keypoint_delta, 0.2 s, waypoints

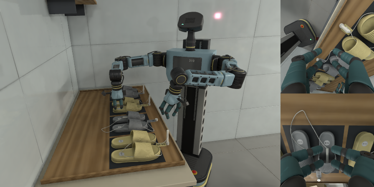R -151 509 1038, 0 100 0, -16 0 99, 16, tips 19 -16 109, 19 16 109, -19 16 109, -19 -16 109. L 134 454 862, -16 97 21, -78 0 -62, 26, tips 19 21 131, 19 -21 131, -19 -21 131, -19 21 131. Base. Camera 599, -1 37 93, 100 3 0

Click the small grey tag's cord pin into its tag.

R497490499501501497500501506t500500500i500500500m500500500r500499500 L500500500496500497503500503t500500500i500500500m500500500r500500500 B500500500
